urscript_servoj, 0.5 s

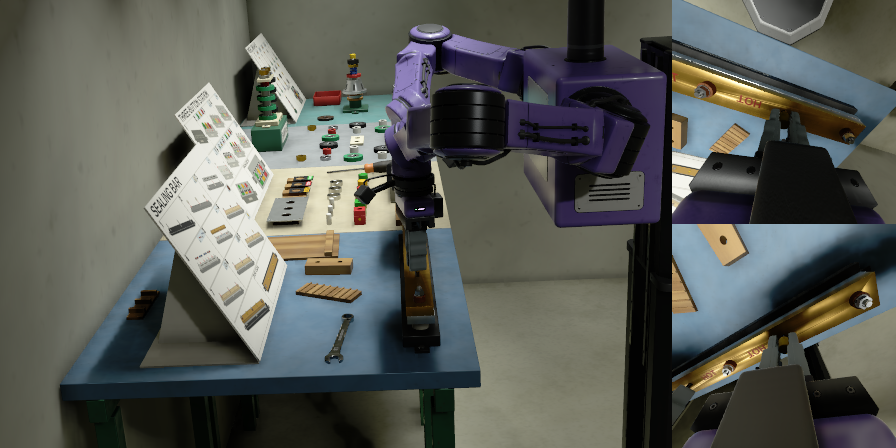R joints 106 45 71 133 -60 -91 133, 346 -110 94, 1 1 -100, -36 -93 -1, 14. L joints 112 43 66 131 -59 -86 -62, 351 105 93, 0 0 -100, -15 99 0, 14. Torso joints 709. Base. Camera 400 1592 655, 5 -95 -31, -100 -4 -6
servoj([1.8523, 0.7932, 1.2325, 2.3150, -1.0485, -1.5915, 2.3194]) # right
rq_move(216) # right
servoj([1.9461, 0.7421, 1.1447, 2.2900, -1.0317, -1.5038, -1.0816]) # left
rq_move(216) # left
set_torso([0.709])
set_base([0.000, 0.000, 0.0000])

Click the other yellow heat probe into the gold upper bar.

servoj([1.8349, 0.7884, 1.2186, 2.3111, -1.0803, -1.5762, 2.3171]) # right
rq_move(230) # right
servoj([1.9295, 0.7385, 1.1312, 2.2867, -1.0610, -1.4898, -1.0826]) # left
rq_move(230) # left
